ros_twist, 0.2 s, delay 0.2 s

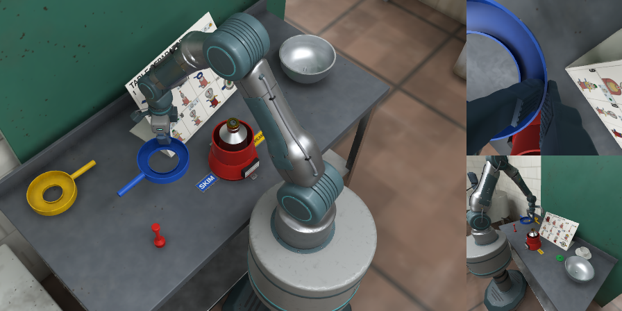R 516 -60 190, 2 1 -100, 50 -87 0, 3. Base. Camera -122 645 1442, 28 -49 -82, -87 -49 0

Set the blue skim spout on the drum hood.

twist: {linear: {x: -0.109, y: -0.192, z: 0.083}, angular: {x: 0.00, y: 0.00, z: 0.00}}
gripper: {position: 0.000}
cmd_vel: {linear: {x: 0.000, y: 0.000}, angular: {z: 0.00}}
